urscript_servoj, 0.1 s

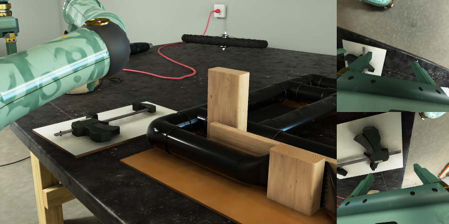R joints 120 -5 -86 64 132 -89 4, 574 158 889, -2 41 -91, -100 -3 1, 110. L joints 144 66 -99 113 159 -131 96, 483 327 944, 0 0 -100, 0 100 0, 110. Torso joints 119. Camera 102 -732 1141, 64 71 -31, 74 -67 -1
servoj([2.0876, -0.0886, -1.4926, 1.1163, 2.3052, -1.5566, 0.0676]) # right
rq_move(0) # right
servoj([2.5095, 1.1570, -1.7242, 1.9733, 2.7679, -2.2951, 1.6824]) # left
rq_move(0) # left
set_torso([0.119])

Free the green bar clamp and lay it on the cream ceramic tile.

halt
